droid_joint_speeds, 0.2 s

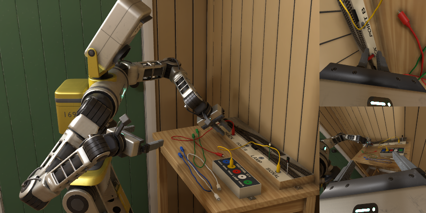R joints -40 30 77 141 -42 80 -37, 223 -280 280, 55 82 -18, 81 -57 -14, 110. L joints 82 49 -100 119 -146 83 -19, 499 217 83, 64 22 -73, -76 21 -61, 23. Torso joints 433. Base. Camera 393 -1587 872, -9 93 -35, 100 8 -3

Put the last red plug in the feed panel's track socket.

[0.00, 0.00, 0.00, 0.01, 0.00, 0.00, 0.00, 0.00, -0.27, 0.32, 0.45, 0.11, 0.33, -0.60, 0.76, 0.79, 0.000, 0.000, 0.000, 0.00]
